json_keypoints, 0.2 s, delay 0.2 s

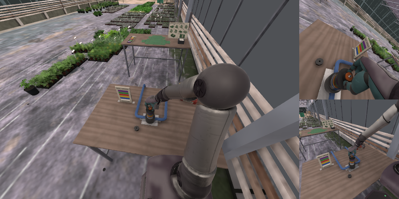R 464 192 169, -1 0 -100, 42 91 -1, 13, tips 14 27 124, 15 66 125, 7 45 63, -10 42 56, -22 41 51. Base. Camera 20 161 777, 66 5 -75, 8 -100 0
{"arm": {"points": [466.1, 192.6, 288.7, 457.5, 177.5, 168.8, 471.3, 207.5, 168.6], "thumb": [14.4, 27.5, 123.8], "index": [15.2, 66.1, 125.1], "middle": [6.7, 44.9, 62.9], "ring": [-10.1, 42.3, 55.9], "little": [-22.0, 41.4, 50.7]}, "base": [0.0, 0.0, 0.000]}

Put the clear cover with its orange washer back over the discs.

{"arm": {"points": [466.4, 192.6, 285.7, 460.6, 183.3, 165.8, 468.8, 201.5, 165.7], "thumb": [16.4, 43.5, 119.8], "index": [17.2, 50.1, 120.1], "middle": [6.7, 44.9, 62.8], "ring": [-10.1, 43.3, 55.9], "little": [-21.7, 41.4, 50.6]}, "base": [0.2, 0.1, 0.000]}
